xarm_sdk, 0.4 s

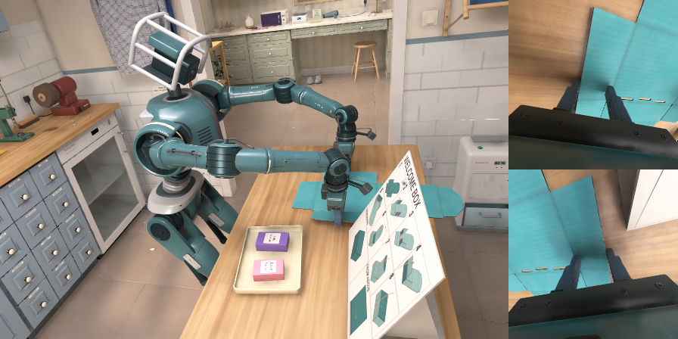R 582 -208 900, 1 18 -98, -5 -98 -18, 45. L 596 43 900, -1 -18 -98, -6 -98 18, 45. Base. Camera 658 -1138 1607, -29 83 -49, 96 25 -15
right.set_servo_cartesian([582.2, -208.4, 900.1, -169.8, 0.2, -3.1])
right.set_gripper_position(346)
left.set_servo_cartesian([596.4, 43.5, 899.7, 169.7, -0.3, -3.5])
left.set_gripper_position(344)
base.move(0.0, 0.0, 0.0)

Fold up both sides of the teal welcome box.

right.set_servo_cartesian([582.8, -187.4, 927.5, -172.0, 0.0, -3.3])
right.set_gripper_position(168)
left.set_servo_cartesian([595.3, 22.4, 927.9, 172.0, -0.3, -3.2])
left.set_gripper_position(166)
